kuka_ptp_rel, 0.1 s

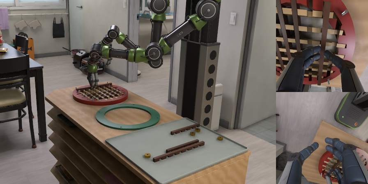R joints 25 -6 136 -22 -95 -153, 380 -402 973, 0 0 -100, -50 87 0, 17, tips 0 -17 145, 12 16 146, -12 16 146. L joints -40 42 52 29 -71 126, 557 -243 890, 0 6 -100, -2 -100 -6, 7, tips 0 13 145, 12 -11 147, -12 -10 147. Torso joints 640. Base. Camera 1501 1530 1527, -56 -76 -32, -81 58 3

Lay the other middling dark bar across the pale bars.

R: GRIP(17.3)
L: PTP_REL {A1 0.08, A2 -0.35, A3 0.60, A4 0.00, A5 -0.26, A6 0.05}
L: GRIP(0.0)
